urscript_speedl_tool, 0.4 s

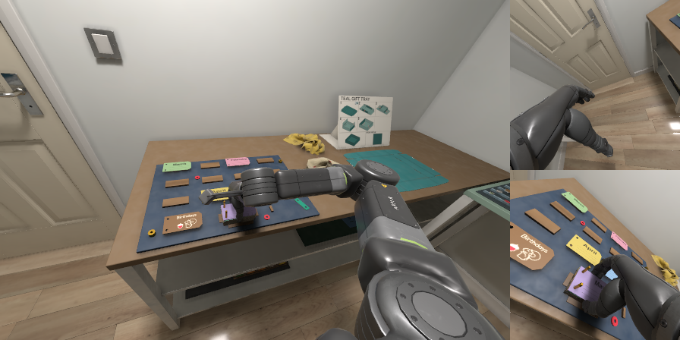R -13 429 344, -1 100 1, -29 -1 96, 53, tips 16 13 124, 24 81 125, 7 81 125, -10 43 56, -22 42 51. L -555 183 -103, 0 100 0, 61 0 -80, 96, tips 15 12 123, 21 -106 124, 4 -106 125, -13 -107 122, -28 -104 102. Base. Head -38 30. Camera 471, 6 61 79, 99 -10 0

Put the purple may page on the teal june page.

speedl(in_tool([0.000, 0.000, 0.000, 0.00, 0.00, 0.00]), a=5) # right
rq_move(117) # right
set_thumb([-0.003, -0.048, 0.005]) # right
set_index([0.001, 0.024, 0.002]) # right
set_middle([0.000, 0.024, 0.004]) # right
set_ring([0.000, 0.000, 0.000]) # right
set_little([0.000, 0.000, 0.000]) # right
speedl(in_tool([0.000, 0.000, 0.000, 0.00, 0.00, 0.00]), a=5) # left
rq_move(0) # left
set_thumb([0.000, 0.000, 0.000]) # left
set_index([0.000, 0.000, 0.000]) # left
set_middle([0.000, 0.000, 0.000]) # left
set_ring([0.000, 0.000, 0.000]) # left
set_little([0.000, 0.000, 0.000]) # left
set_base([0.000, 0.000, 0.000])
set_head([0.00, 0.00])
